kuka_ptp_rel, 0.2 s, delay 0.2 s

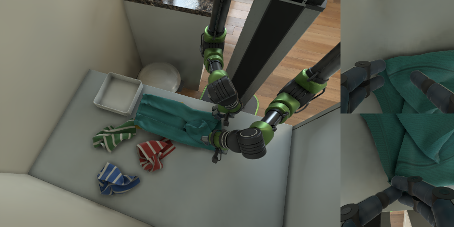R joints -22 -6 126 35 -111 114, 364 -64 60, 3 -12 -99, 22 -97 12, 0, tips 0 -3 141, 12 2 143, -12 7 144. L joints -23 14 99 40 -92 122, 505 -47 55, 0 -8 -100, 0 -100 8, 31, tips 0 25 145, 12 -23 147, -12 -24 147. Torso joints 603. Base. Camera 709 -109 831, -32 -20 -93, -43 90 -5

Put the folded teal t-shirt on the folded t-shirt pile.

L: PTP_REL {A1 0.37, A2 -0.39, A3 0.04, A4 0.55, A5 -0.46, A6 -1.15}
L: GRIP(37.4)
L: SET_index({index_x 0.0, index_y 0.9, index_z -0.7})
